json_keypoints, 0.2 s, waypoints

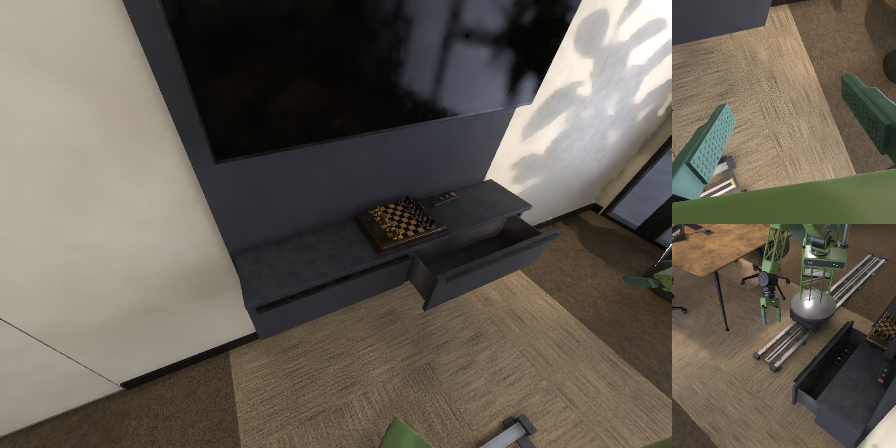R 949 -219 359, 64 19 -75, 68 -59 43, 104. Camera 7 245 997, 59 44 -68, 60 -80 0
{"arm": {"points": [872.7, -242.1, 448.1, 906.7, -182.3, 331.9, 991.5, -255.5, 385.2]}}

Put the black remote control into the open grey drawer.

{"arm": {"points": [892.7, -150.7, 448.2, 920.5, -87.5, 332.1, 1012.3, -151.5, 385.4]}}
